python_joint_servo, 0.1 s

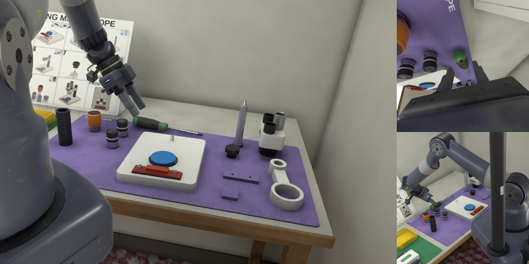R joints -38 69 60 -38 66 -55, 562 237 840, 24 -53 -82, 92 40 1, 46. Torso joints 547. Base. Camera -58 -331 1177, 78 46 -43, 54 -84 9
arm.servo_j([-0.667, 1.208, 1.048, -0.660, 1.150, -0.952])
arm.gripper.move(0.046)
torso.move(0.547)
base.move(0.000, 0.000, 0.000)

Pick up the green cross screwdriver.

arm.servo_j([-0.665, 1.217, 1.049, -0.663, 1.141, -0.947])
